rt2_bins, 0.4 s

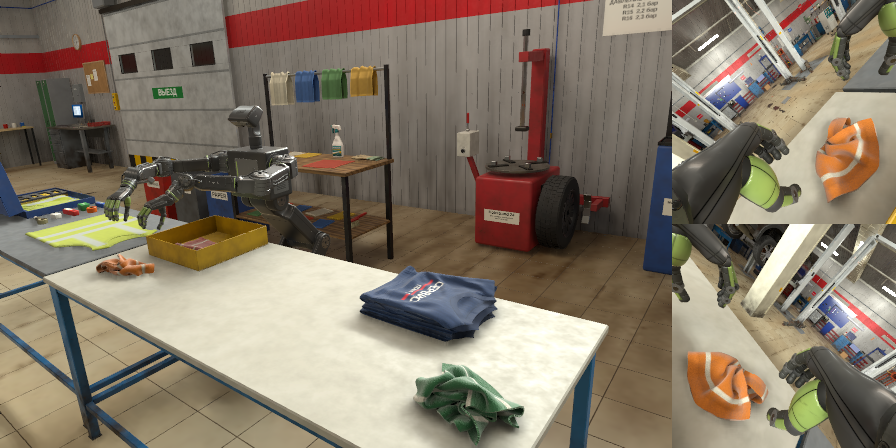R 708 -148 198, 29 13 -95, 86 39 31, 44, tips 15 17 125, 21 77 125, 4 77 125, -12 77 121, -28 79 109. L 707 77 194, 28 -12 -95, -88 38 -31, 44, tips 15 -17 125, 21 -76 125, 4 -76 125, -12 -78 122, -27 -79 109. Base. Camera 1745 1848 729, -75 -60 -29, -61 79 -6

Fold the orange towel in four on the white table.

0 127 128 102 128 128 128 136 128 128 128 128 128 128 128 128 128 128 128 128 128 128 128 129 128 102 128 128 128 136 128 128 128 128 128 128 128 128 128 128 128 128 128 128 128 128 128 128
